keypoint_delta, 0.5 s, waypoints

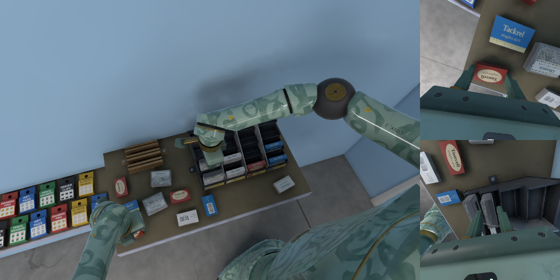R 19 778 356, 1 100 1, -31 0 95, 31. L -219 856 143, 0 100 2, 88 -1 48, 63. Base. Camera 869, 2 87 48, 100 -3 0

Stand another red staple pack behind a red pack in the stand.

R507465494479501500493499504 L500470500496500497504500503 B500500500
